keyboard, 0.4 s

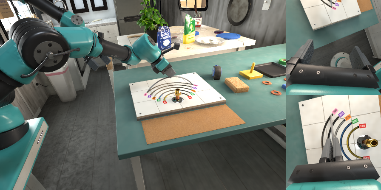R 104 339 695, 61 78 12, 19 0 -98, 5. L -233 278 745, 60 73 -32, -35 -12 -93, 94. Camera 1327, -5 54 84, 100 10 0

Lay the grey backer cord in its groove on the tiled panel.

R> a3 f16 w18 z2
